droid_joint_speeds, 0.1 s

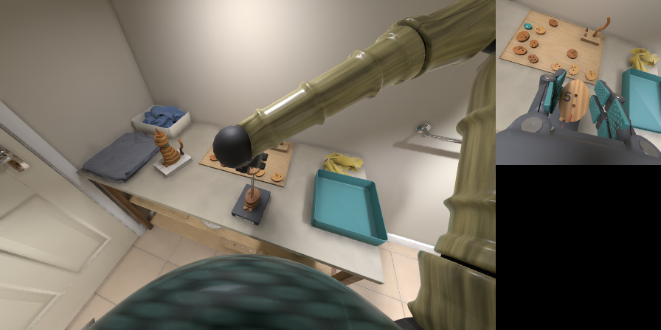R joints 127 21 71 138 78 87 131, 533 13 260, 63 -17 -76, -27 -96 -1, 52. Torso joints 608. Base. Head 4 46. Camera 130 6 657, 69 5 -72, 7 -100 0

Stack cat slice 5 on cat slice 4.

[-0.03, -0.10, -0.03, 0.03, 0.02, 0.07, 0.20, 0.62, 0.000, 0.000, 0.000, 0.00, 0.00, 0.00]
